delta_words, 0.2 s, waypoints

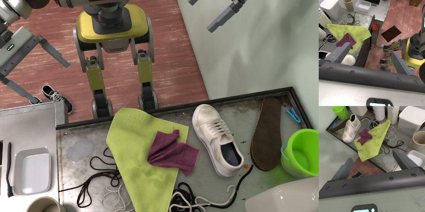R -246 566 352, 67 65 -36, -53 8 -84, 105. L 132 519 540, -65 68 -33, -33 14 93, 110. Camera 1741, 3 89 45, 100 -4 0

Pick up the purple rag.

R right 17 down 10 near 5 close 5 L right 5 down 15 near 17 tipaway 1 ccw 6
